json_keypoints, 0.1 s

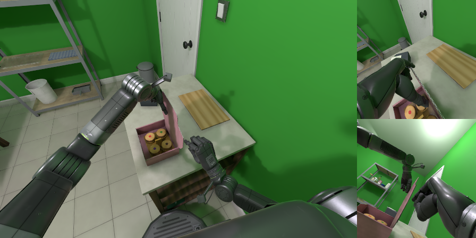R 359 -132 153, 90 38 -22, 20 8 98, 0, tips 21 44 80, 18 47 124, 6 44 74, -10 40 66, -22 38 60. L 558 -78 203, -2 -37 -93, -100 5 0, 72, tips 15 12 123, 16 -106 124, 6 -44 74, -10 -40 66, -22 -39 60. Base. Head -15 49. Camera 67 -21 648, 64 -17 -75, -25 -97 0
{"right": {"points": [251.5, -178.0, 179.7, 357.2, -133.1, 143.5, 361.3, -131.4, 163.0], "thumb": [20.9, 43.8, 80.3], "index": [17.5, 46.7, 124.2], "middle": [6.3, 43.7, 74.3], "ring": [-10.1, 40.1, 66.2], "little": [-21.9, 38.3, 59.9]}, "left": {"points": [560.5, -33.2, 314.1, 512.2, -75.5, 202.7, 604.4, -80.0, 202.8], "thumb": [14.6, 12.5, 122.7], "index": [15.5, -105.8, 123.6], "middle": [6.3, -43.9, 74.3], "ring": [-10.2, -40.4, 65.8], "little": [-21.5, -38.7, 59.6]}, "base": [0.0, 0.0, 0.000], "head": [-0.254, 0.848]}

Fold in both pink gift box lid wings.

{"right": {"points": [252.5, -166.4, 179.2, 359.9, -125.6, 143.0, 364.0, -124.1, 162.5], "thumb": [20.9, 43.8, 79.9], "index": [17.3, 47.5, 125.3], "middle": [6.0, 43.5, 74.1], "ring": [-10.2, 39.9, 66.3], "little": [-21.6, 38.0, 60.4]}, "left": {"points": [557.6, -35.3, 304.0, 510.7, -79.1, 192.6, 603.1, -80.6, 192.6], "thumb": [14.7, 12.6, 122.7], "index": [15.7, -105.5, 123.3], "middle": [6.0, -44.0, 74.2], "ring": [-10.2, -40.4, 65.2], "little": [-21.3, -38.7, 59.6]}, "base": [0.0, -0.1, 0.000]}
